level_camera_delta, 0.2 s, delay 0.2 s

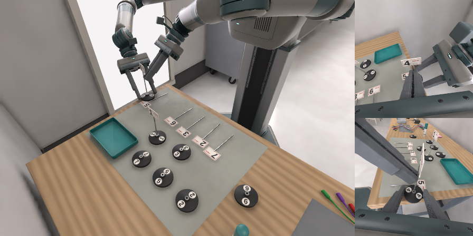R -148 505 679, 38 64 -67, -87 0 -49, 59. L -135 431 687, -62 68 -39, -49 5 87, 3. Camera 524, -3 69 72, 100 4 0

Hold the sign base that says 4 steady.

R500500500500500500490 L500509500500500500497
